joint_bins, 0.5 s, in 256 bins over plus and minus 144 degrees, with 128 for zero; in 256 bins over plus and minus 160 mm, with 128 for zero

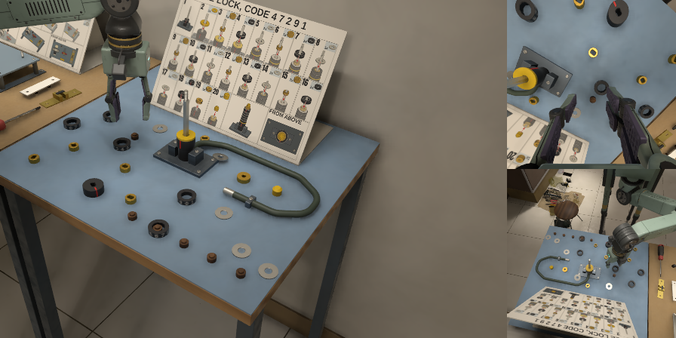R joints -53 109 75 103 68 100 93, 691 -20 98, 0 0 -100, -53 85 0, 50. Torso joints 577. Base. Camera 12 -684 679, 70 37 -61, 52 -85 8

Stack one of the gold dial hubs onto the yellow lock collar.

128 127 128 129 129 128 128 107 128 128 128 128
